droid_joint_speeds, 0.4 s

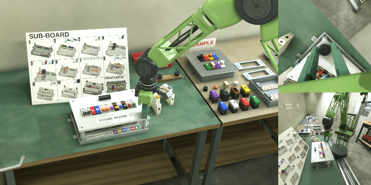R joints -8 33 109 0 39 168, 787 107 79, 0 0 -100, -34 94 0, 30. Torso joints 566. Base. Camera 176 1213 1165, 40 -68 -61, -84 -54 5

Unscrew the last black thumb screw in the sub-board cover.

[0.00, 0.00, 0.00, -0.01, 0.00, -1.51, 0.91, 0.000, 0.000, 0.000, 0.000]
